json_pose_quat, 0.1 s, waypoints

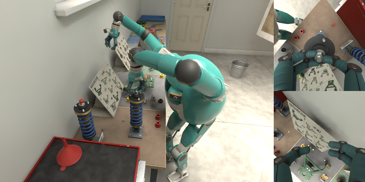R 381 -516 408, 36 7 -93, 17 -98 0, 42, tips 0 -30 129, 12 29 130, -12 29 130. L 402 -16 321, 0 0 -100, 99 17 0, 8, tips 0 15 128, 12 -13 130, -12 -7 128. Base. Camera 741 686 895, -36 -73 -58, -90 44 0
{"right": {"position": [0.381, -0.516, 0.408], "rotation": [0.017, -0.978, -0.086, -0.188], "gripper": 0.042, "thumb": [0.000, -0.030, 0.129], "index": [0.012, 0.029, 0.130], "middle": [-0.012, 0.029, 0.130]}, "left": {"position": [0.402, -0.016, 0.321], "rotation": [0.001, -0.646, -0.764, 0.002], "gripper": 0.008, "thumb": [0.000, 0.015, 0.128], "index": [0.012, -0.013, 0.130], "middle": [-0.012, -0.007, 0.128]}, "base": [0.000, 0.000, 0.000]}

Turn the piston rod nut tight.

{"right": {"position": [0.380, -0.515, 0.409], "rotation": [0.017, -0.978, -0.086, -0.187], "gripper": 0.043, "thumb": [0.000, -0.031, 0.129], "index": [0.012, 0.030, 0.130], "middle": [-0.012, 0.030, 0.130]}, "left": {"position": [0.404, -0.014, 0.322], "rotation": [0.001, -0.816, -0.578, 0.002], "gripper": 0.000, "thumb": [0.000, 0.000, 0.119], "index": [0.012, 0.005, 0.121], "middle": [-0.012, 0.002, 0.123]}}
